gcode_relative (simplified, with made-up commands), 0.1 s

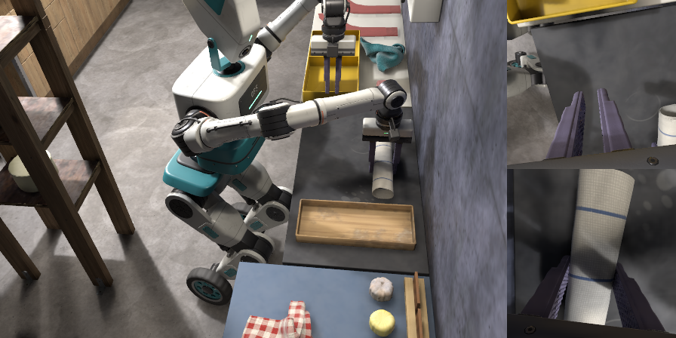R 576 -79 898, 0 0 -100, -98 -22 0, 52. L 367 106 1012, 3 -15 -99, 97 24 0, 18. Base. Camera 735 -1138 1915, -35 64 -69, 91 40 -10

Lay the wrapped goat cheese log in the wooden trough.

T1 G91 G1 X-5.1 Y-1.2 Z11.9 A0.0 B0.1 C0.5 S49.1
